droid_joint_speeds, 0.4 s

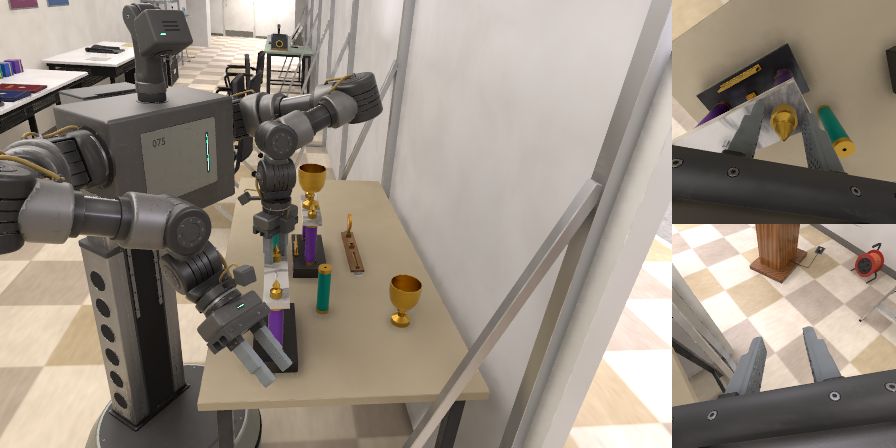R joints 111 43 -120 123 -57 -50 149, 616 -287 269, 82 -4 -57, 11 -97 22, 40. L joints 109 7 -103 133 -70 6 -149, 349 72 205, 1 0 -100, 6 100 0, 41. Torso joints 727. Base. Camera 930 -713 786, -42 79 -45, 86 50 7

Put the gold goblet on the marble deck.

[0.00, 0.00, 0.00, 0.00, 0.00, 0.00, 0.00, 0.63, 0.28, 0.09, 0.23, 0.02, -0.02, 0.39, 0.02, 0.63, 0.000, 0.000, 0.000, 0.000]
